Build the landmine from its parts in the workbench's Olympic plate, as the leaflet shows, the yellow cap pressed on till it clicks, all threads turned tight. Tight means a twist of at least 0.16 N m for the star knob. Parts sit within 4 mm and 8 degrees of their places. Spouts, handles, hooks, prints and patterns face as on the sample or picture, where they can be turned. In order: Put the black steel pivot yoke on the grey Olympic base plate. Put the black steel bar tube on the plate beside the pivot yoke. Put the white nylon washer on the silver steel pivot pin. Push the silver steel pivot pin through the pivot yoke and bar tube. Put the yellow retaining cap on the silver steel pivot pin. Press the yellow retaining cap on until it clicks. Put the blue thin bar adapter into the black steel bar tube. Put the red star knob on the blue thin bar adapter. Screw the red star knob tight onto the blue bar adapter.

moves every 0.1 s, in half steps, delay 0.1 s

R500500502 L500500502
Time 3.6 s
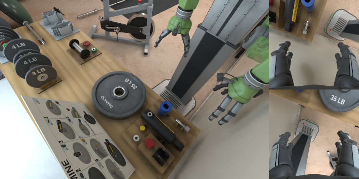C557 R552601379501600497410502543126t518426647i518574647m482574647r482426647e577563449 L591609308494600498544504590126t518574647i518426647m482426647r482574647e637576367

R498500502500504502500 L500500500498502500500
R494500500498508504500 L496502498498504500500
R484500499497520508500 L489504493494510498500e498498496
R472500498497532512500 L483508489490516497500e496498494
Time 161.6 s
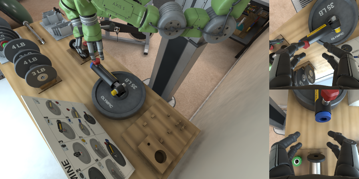C557 R442639406532585458430491429076t518454647i518546647m482546647r482454647e499588445 L464606368502600500520500402051t518533646i518466646m482467646r482533647e538563368

done
